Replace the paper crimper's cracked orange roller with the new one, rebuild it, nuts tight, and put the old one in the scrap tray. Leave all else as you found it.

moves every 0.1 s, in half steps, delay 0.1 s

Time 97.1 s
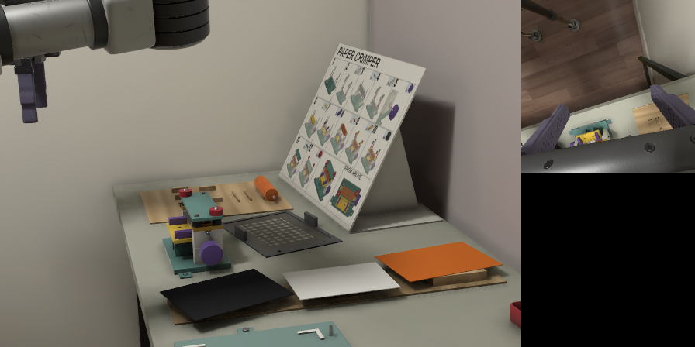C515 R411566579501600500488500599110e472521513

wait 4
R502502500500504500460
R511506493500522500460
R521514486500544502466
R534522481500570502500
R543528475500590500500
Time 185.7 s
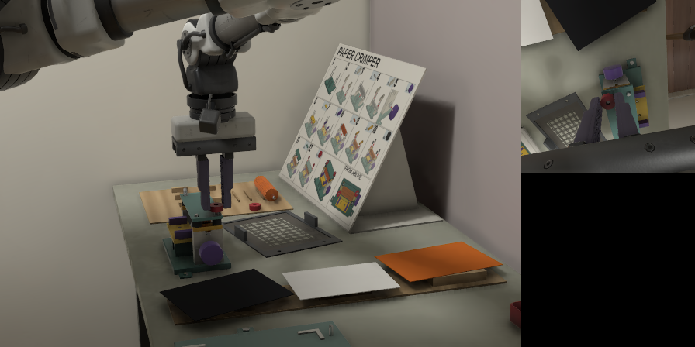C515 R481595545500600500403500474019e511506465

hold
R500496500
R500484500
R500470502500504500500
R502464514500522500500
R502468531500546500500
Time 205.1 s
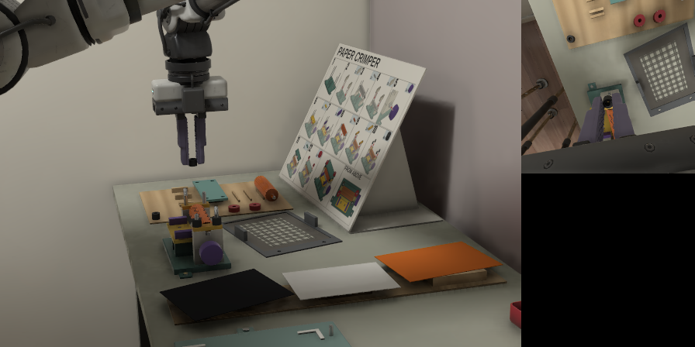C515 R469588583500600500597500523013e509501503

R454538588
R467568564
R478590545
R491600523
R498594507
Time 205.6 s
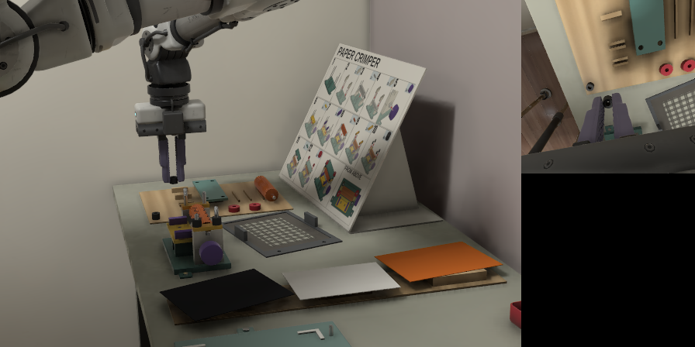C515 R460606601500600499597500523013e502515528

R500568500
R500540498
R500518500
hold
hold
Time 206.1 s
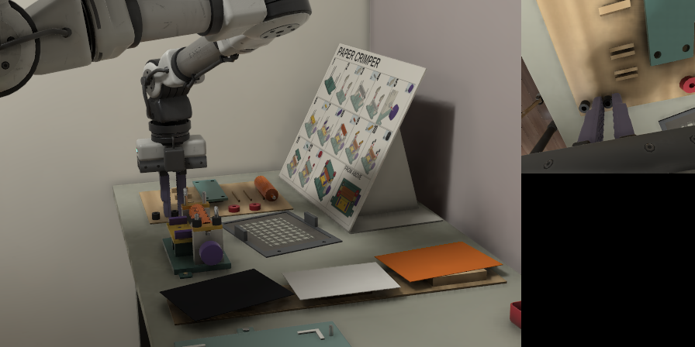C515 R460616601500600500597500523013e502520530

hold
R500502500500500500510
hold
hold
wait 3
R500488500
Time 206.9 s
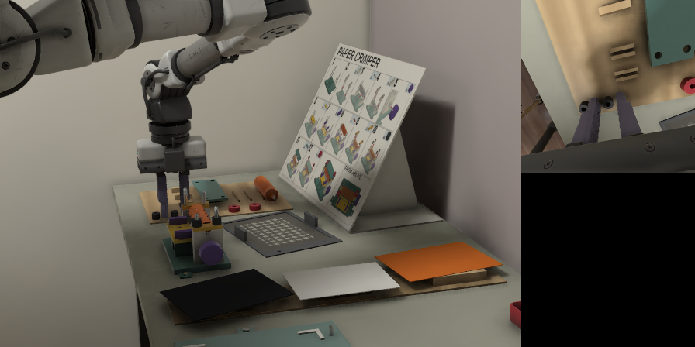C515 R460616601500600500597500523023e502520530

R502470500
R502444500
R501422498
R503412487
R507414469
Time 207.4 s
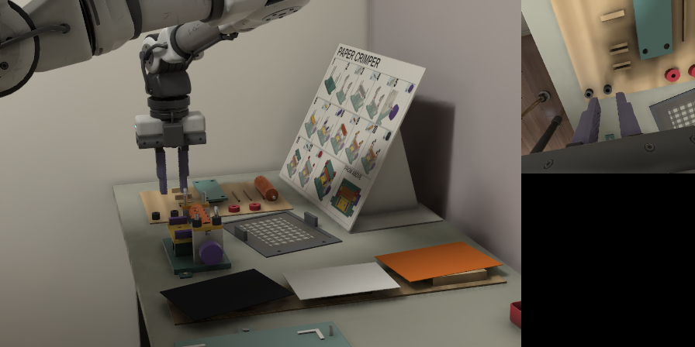C515 R460601600500600500597500523023e503512526

R514432443500500500495
R521458412
R529480387
R532494374
R533500368
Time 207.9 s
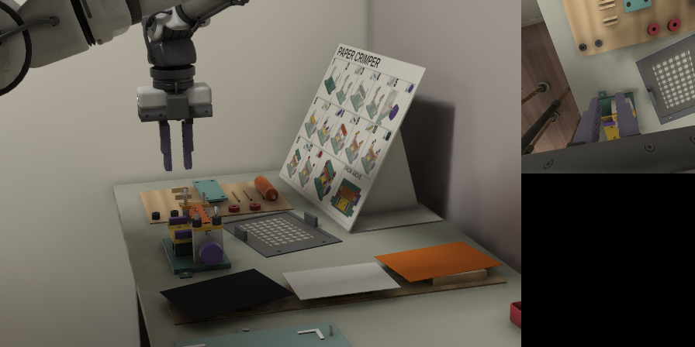C515 R466590577500600501597500523018e509501503

R533502364e516492360
R534502372e511514357
R529502387e500512370
R522512416e493506407
R513528447e494508452
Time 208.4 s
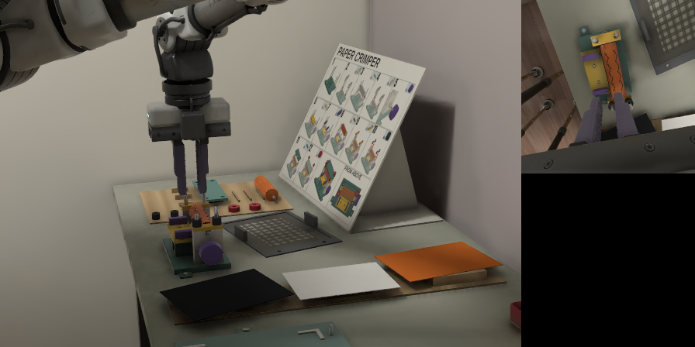C515 R473591548500600501597500523018e511502474

R506540476e502520485
R502542493
R502534500
R500520500
R500508500
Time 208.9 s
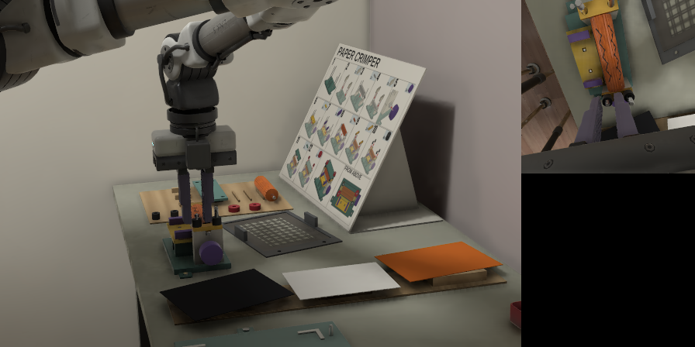C515 R474600543500600500597500523018e511506468

hold
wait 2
R498500500500500498492
hold
hold
R500500500
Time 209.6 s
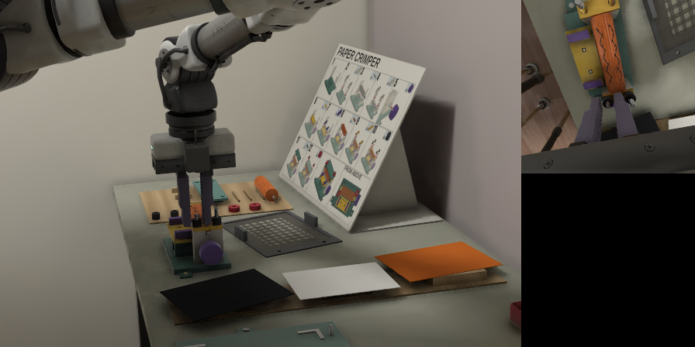C515 R474600543501600500597499523018e511506469

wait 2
R500500500500500500497
R500500500500500500497
R500500500500500500497
R500500500500500500506
hold
R500490500
R500474500
R500458500
R500446502
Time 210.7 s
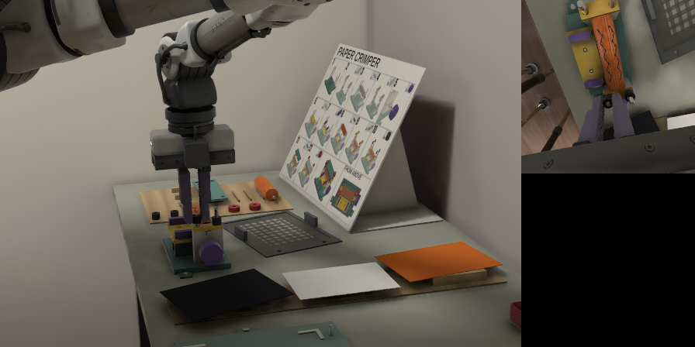C515 R474597543501600500597499523013e510503468

R498450515
R495466536
R492484566
R490494598
R487498619500500502500
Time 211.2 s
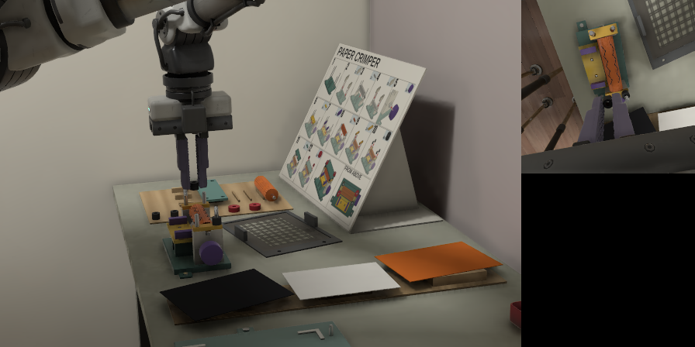C515 R473588553501600500597499523013e511500480

R487500627
R487500629
R485502630
R485512621
R488528608
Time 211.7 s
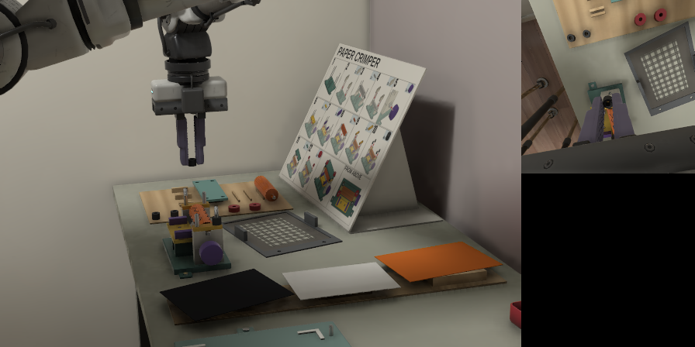C515 R469588586500600499597500523013e508506511

R493554584
R496580559
R498596533
R500600515
R500582502
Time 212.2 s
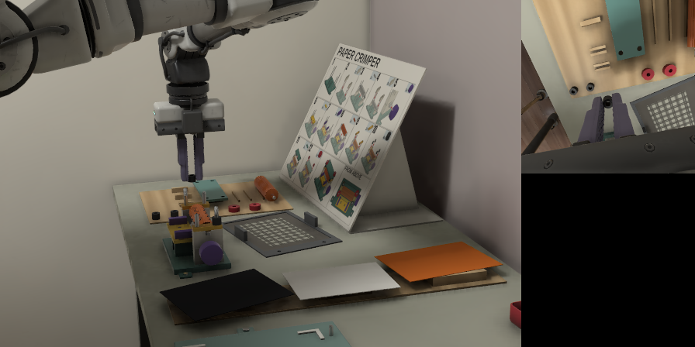C515 R468606603500600500597500523013e504520526

R501554498
R502526500500500500500
R500510500
R500502500
hold
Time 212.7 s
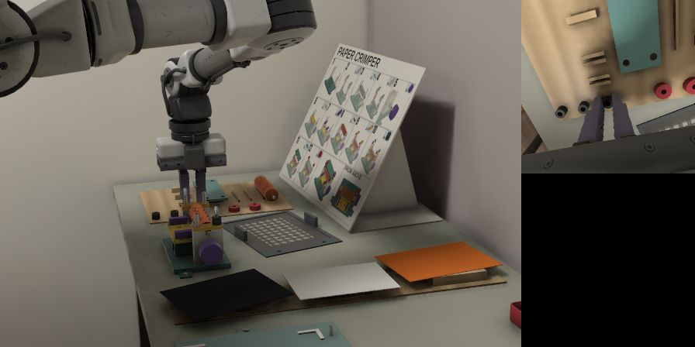C515 R468616603500600500597500523013e503524527

hold
R500500500500500500510
hold
hold
hold
R500490500
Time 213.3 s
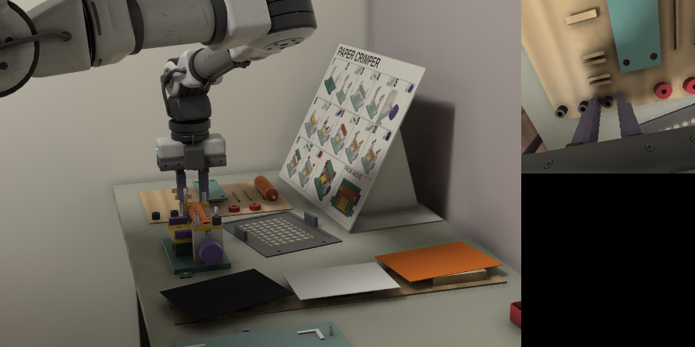C515 R468616603500600500597500523023e503524527

R500472500
R502446500
R501422498
R503412487
R505414470
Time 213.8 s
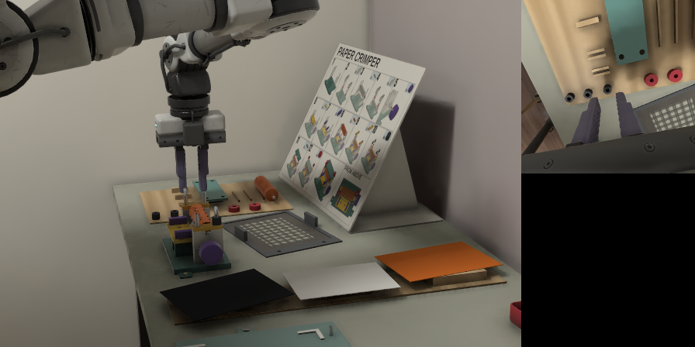C515 R468603603500600500597500523023e504518525

R514432443500500500495
R521456412
R527480388
R530494373
R530500366
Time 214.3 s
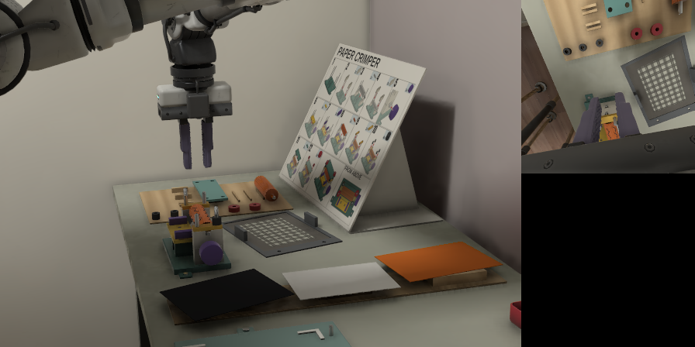C515 R473590579500600501597499523018e511505500

R532502364
R529502371
R527502386
R520512415
R513528447
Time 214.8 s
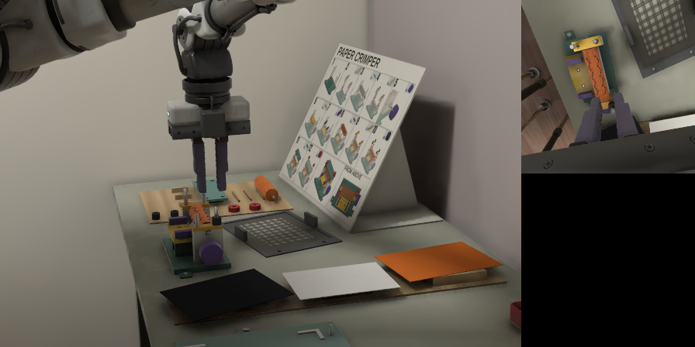C515 R480591548500600500597500523018e510501469

R506542476
R502544491
R500532498
R500518500
R500508500
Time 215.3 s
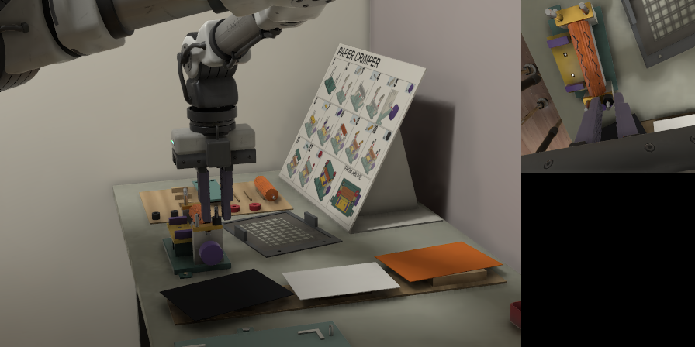C515 R481600545500600500597500523018e511506467

hold
R500500502
hold
hold
R500500500500500500492
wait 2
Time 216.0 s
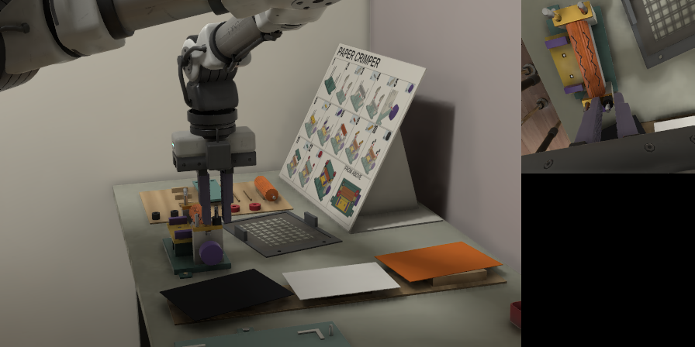C515 R481600545500600500597500523013e511506468

hold
hold
R500500500500500498497
R500500500500500498497
R500500500500500500497
R500500500500500500497
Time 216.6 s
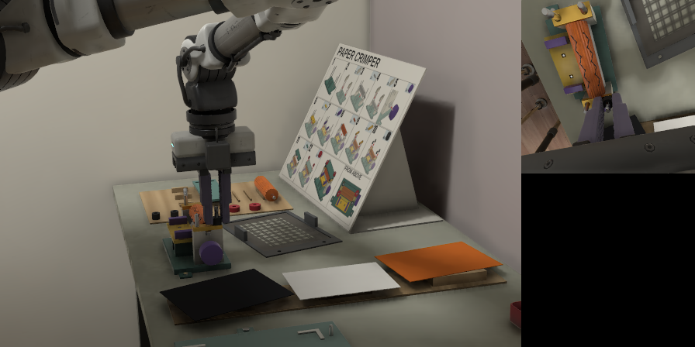C515 R481600545500600500597500523013e511506468

R500500500500500500506
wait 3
R500484500
R500466500
R500448502
R500444506
